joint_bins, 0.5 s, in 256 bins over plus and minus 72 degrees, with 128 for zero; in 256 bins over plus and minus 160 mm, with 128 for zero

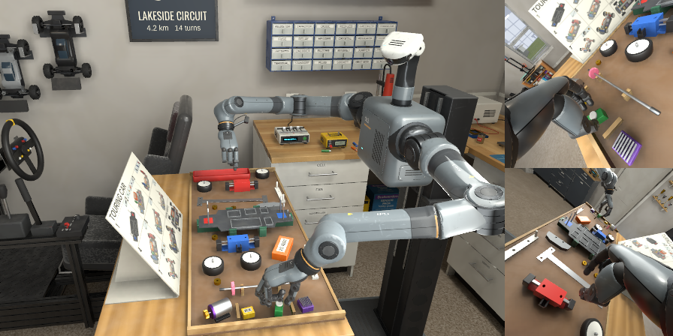R joints 60 59 -46 85 111 -80 -59, 605 -191 136, 0 0 -100, -4 100 0, 13, tips 16 26 123, 25 68 124, 6 43 75, -13 40 67. L joints -8 87 -7 109 78 -41 7, 526 462 54, 0 0 -100, -98 22 0, 29, tips 17 -26 123, 26 -71 124, 6 -71 124, -13 -40 66. Torso joints 658. Base. Camera 670 1166 737, -10 -91 -41, -99 10 1

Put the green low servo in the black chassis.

128 128 128 128 128 128 128 36 128 128 128 128 128 128 128 128 128 128 128 128 128 127 127 128 127 129 128 91 128 128 128 128 128 128 128 128 128 128 128 128 128 128 128 128
